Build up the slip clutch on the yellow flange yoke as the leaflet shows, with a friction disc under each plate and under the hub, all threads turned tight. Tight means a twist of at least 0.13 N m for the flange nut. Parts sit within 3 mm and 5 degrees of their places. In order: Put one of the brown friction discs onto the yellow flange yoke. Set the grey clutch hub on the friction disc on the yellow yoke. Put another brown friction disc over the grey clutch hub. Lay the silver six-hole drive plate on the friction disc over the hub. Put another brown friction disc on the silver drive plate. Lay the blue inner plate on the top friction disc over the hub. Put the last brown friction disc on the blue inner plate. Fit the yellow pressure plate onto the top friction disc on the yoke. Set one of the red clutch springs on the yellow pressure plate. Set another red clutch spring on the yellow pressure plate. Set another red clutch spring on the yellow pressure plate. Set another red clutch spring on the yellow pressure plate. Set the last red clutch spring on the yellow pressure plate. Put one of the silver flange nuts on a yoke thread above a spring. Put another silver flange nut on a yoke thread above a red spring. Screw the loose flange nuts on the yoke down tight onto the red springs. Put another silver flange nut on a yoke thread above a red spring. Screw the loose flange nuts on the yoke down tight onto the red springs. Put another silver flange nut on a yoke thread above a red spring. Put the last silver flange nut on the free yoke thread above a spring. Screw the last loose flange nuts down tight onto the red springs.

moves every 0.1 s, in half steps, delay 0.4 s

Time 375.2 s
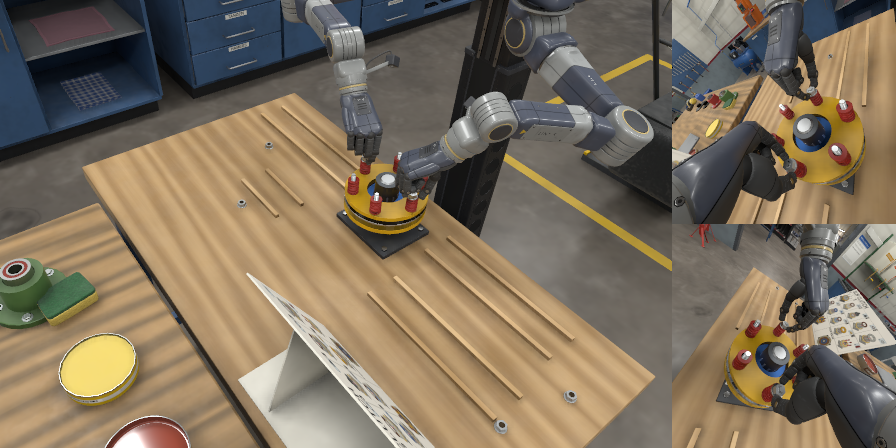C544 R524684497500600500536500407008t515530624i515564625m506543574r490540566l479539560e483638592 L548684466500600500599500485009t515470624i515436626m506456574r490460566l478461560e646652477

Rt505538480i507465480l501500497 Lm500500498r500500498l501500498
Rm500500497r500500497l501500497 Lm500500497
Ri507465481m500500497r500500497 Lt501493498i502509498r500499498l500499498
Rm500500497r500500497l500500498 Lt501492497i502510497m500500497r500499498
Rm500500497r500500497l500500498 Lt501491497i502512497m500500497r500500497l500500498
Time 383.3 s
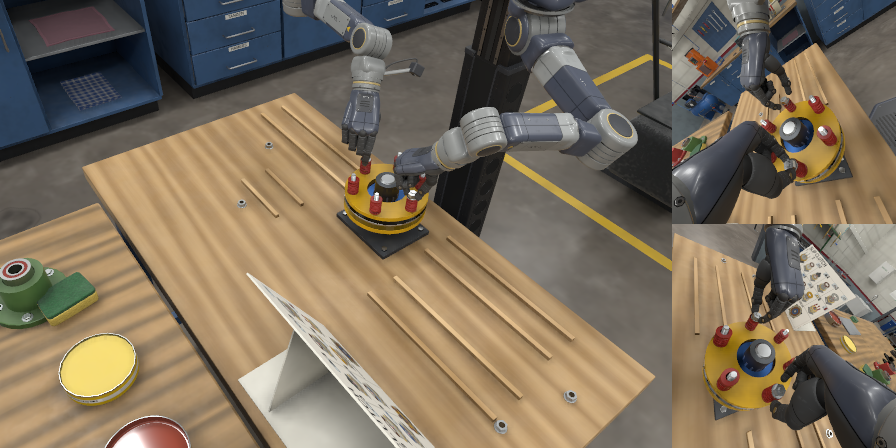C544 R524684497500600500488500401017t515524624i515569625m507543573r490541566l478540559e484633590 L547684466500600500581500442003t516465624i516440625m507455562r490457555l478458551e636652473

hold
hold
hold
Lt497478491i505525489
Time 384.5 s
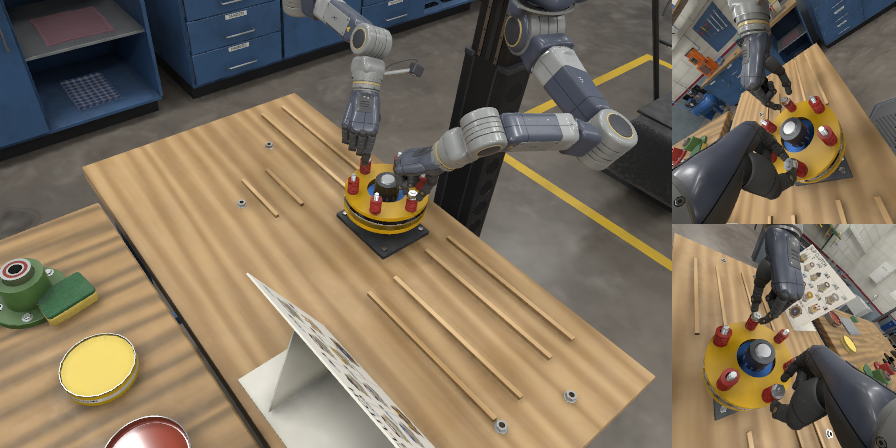C544 R524684497500600500488500401017t515524624i515569625m507543574r490540566l478539559e484633590 L547684466500600500581500442007t516468624i515437626m507455562r490457555l478458551e636652473

Lm499501507r500501507l501501506
Li500501500m499499505r500501505
L504498506m500500502r500500504l501501504
L505498508m500499502
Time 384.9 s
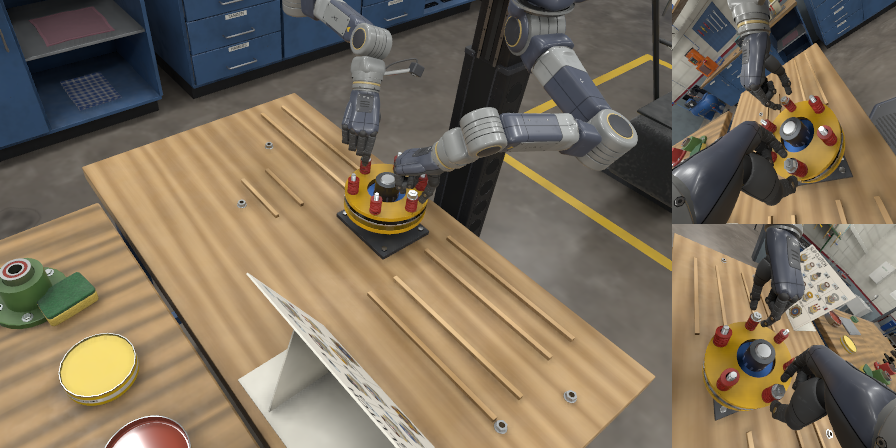C544 R524684497500600500488500401017t515524624i515569625m507543574r490540566l478539559e484633590 L547684466500600500581500442017t515476624i515430625m507457568r490459559l478460553e636652473

Ll500500501
hold
hold
R500490504 L502490504500502500500
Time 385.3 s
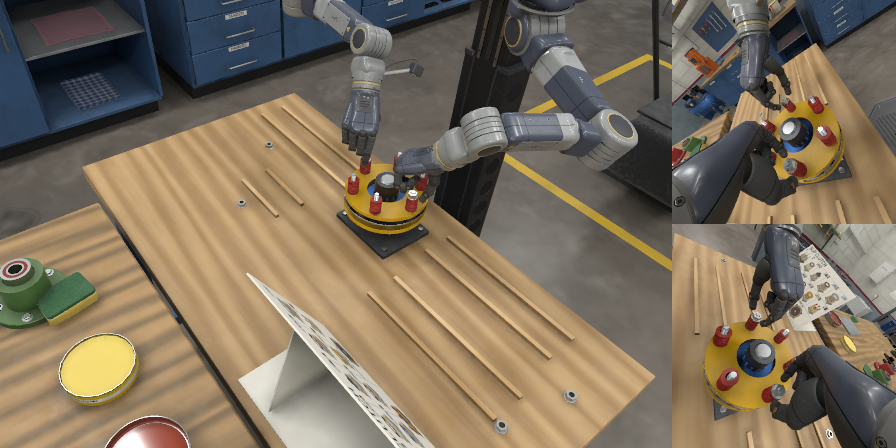C544 R524684497500600500488500401017t515524624i515569625m507543574r490540566l478539559e484633590 L548684466500600500581500442017t515475624i515430625m506457573r490460565l479461559e637652473

R500480504 L502480504
R500468502 L500468502
R502460502 L500460502
R500464504 L500464504
R500476504 L500476504
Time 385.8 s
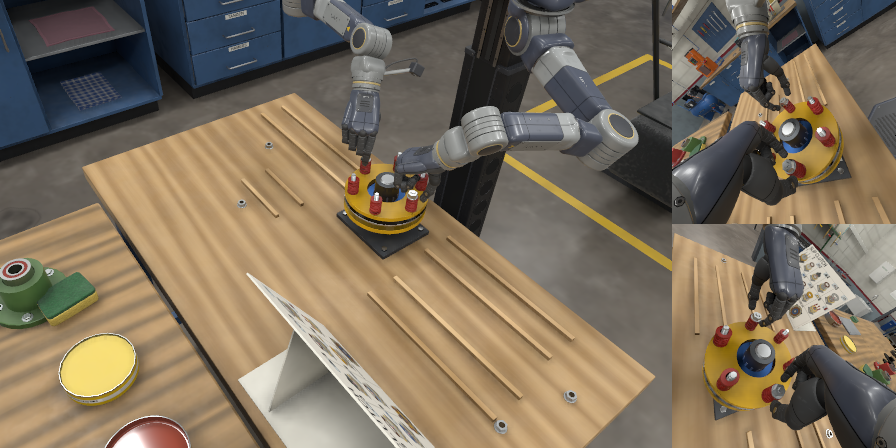C544 R524683497500600500488500401017t515524624i515569625m507543574r490540566l478539559e484633590 L548684467500600500581500441017t515475624i515430625m506456574r490460566l479461560e637652473

L500488504
R500496502
hold
hold
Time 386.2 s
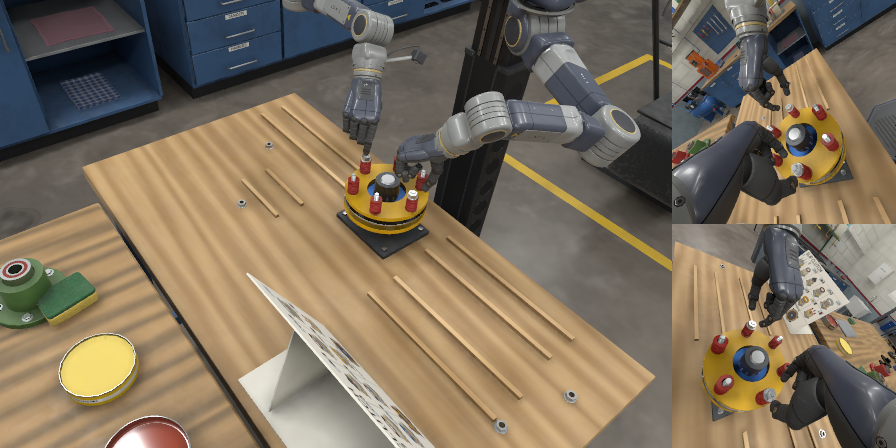C544 R524676497500600500488500401017t515524624i515569625m507543574r490540566l478539559e484630590 L548676467500600500581500441017t515475624i515430625m506456574r490460566l479461560e636649472

Lt500501501i500498501
Lt500509502i501489502m499499510
Lt500521502i502480502m499487534
Lt500530499i504475499m498457547
Lt500527497i506479498m501443537
Li506484497m501459515
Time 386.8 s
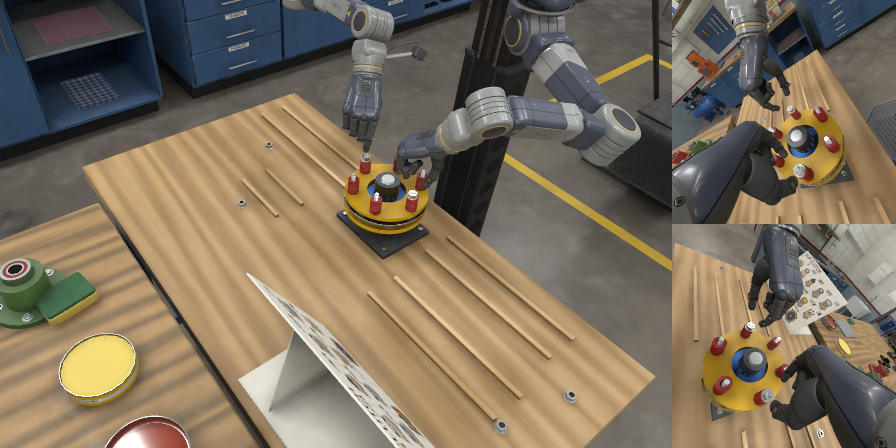C544 R524675497500600500488500401017t515524624i515569625m507543574r490540566l478539559e484629590 L548675467500600500581500441018t515476624i515430626m506456574r490460566l479461560e636648472

Li504492498m502476501
hold
hold
hold
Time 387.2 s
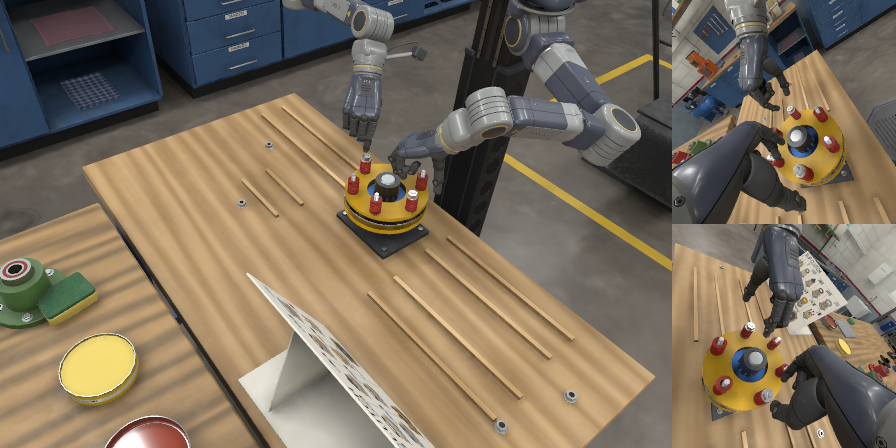C544 R524675497500600500488500401017t515524624i515569625m507543574r490540566l478539559e484629590 L548675467500600500581500441069t515501626i519406627m505429620r490460566l479461560e636648472

hold
Rt500499501i500502501
Rt500492502i500511502m499501511
Rt500479502i504523502m498514535
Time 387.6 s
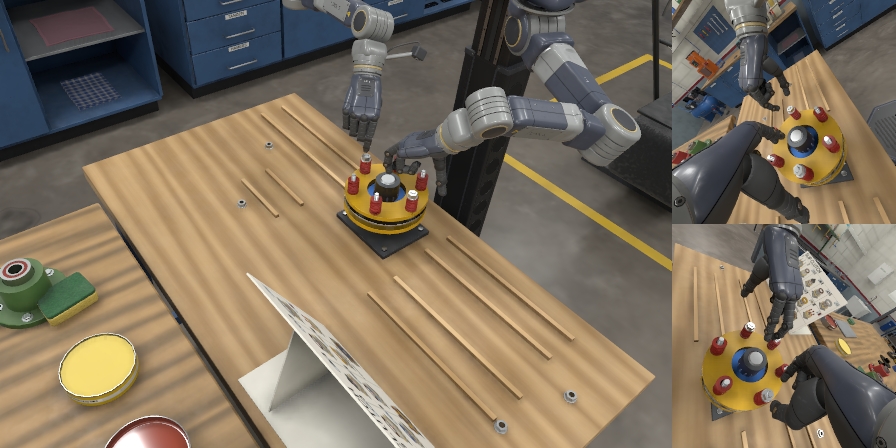C544 R524675497500600500488500401017t515524624i515569625m507543574r490540566l478539559e484629590 L548675467500600500581500441096t515512623i523396625m507394625r490460566l479461560e636648472

Rt500471499i504528499m498539546
Rt501474497i505521497m498557536
Rt501484497i506513497m502541516
Rm502525501
Rm502511499
hold
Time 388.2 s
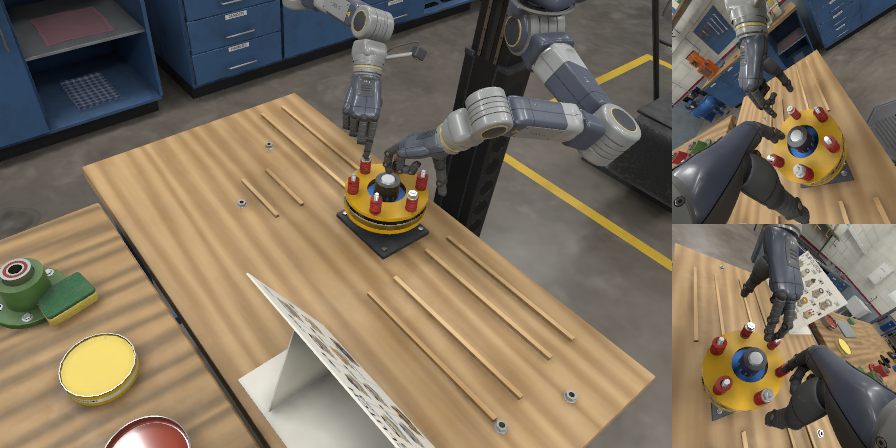C544 R524675497500600500488500401056t514504626i518593627m505557611r490540566l478539559e484629590 L548675467500600500581500441096t515512623i523396625m507394625r490460566l479461560e636648472

B501504505
B503514519
B504527537
B505537549
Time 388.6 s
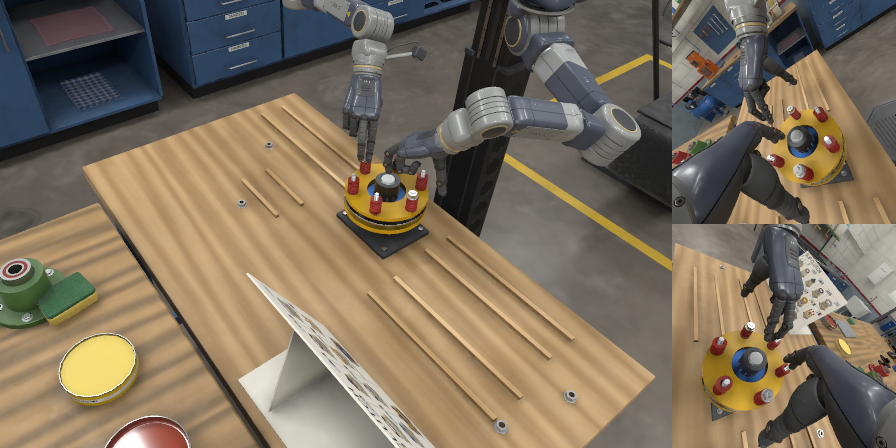C544 R524675497500600500488500401096t515488623i523605625m506602626r490540566l478539559e484629590 L548675467500600500581500441096t515512623i523396625m507394625r490460566l479461560e636648472

B506539551
B506532543
B503519526
L489492517498500498500
